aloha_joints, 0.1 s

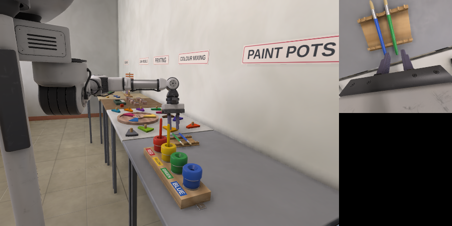R joints -58 90 88 94 75 88 79, 748 49 837, -11 -24 -97, -91 42 0, 30. Torso joints 559. Base. Camera 97 -594 1130, 67 70 -23, 73 -68 5
[-1.012, 1.578, 1.542, 1.645, 1.304, 1.542, 1.370, 0.27, 0.559, 0.000, 0.000, 0.000]

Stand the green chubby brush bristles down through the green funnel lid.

[-1.014, 1.573, 1.548, 1.650, 1.309, 1.537, 1.368, 0.27, 0.559, 0.000, 0.000, 0.000]
